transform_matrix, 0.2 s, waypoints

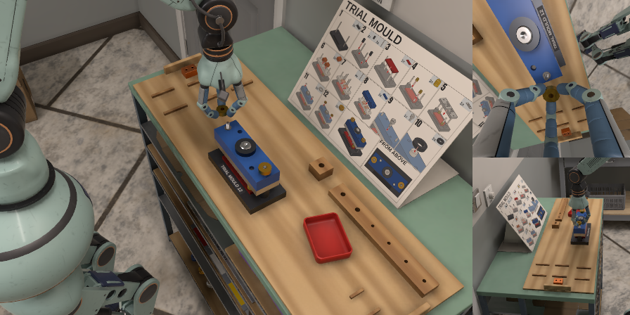R 340 -247 149, 1 -1 -100, -25 97 -1, 22, tips 0 -18 147, 16 9 146, -17 9 146. Base. Camera -225 -749 848, 51 42 -75, 62 -79 -2
matrix: -0.967 -0.253 0.009 0.340 -0.253 0.967 -0.006 -0.247 -0.007 -0.008 -1.000 0.149; gripper: 0.022; thumb: 0.000 -0.018 0.147; index: 0.016 0.009 0.146; middle: -0.017 0.009 0.146
base: 0.000 0.000 0.000

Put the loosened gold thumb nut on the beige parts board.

matrix: -0.985 0.171 0.009 0.350 0.171 0.985 0.003 -0.221 -0.008 0.004 -1.000 0.136; gripper: 0.008; thumb: 0.000 -0.010 0.143; index: 0.008 0.005 0.143; middle: -0.008 0.004 0.142
base: 0.000 -0.001 0.000
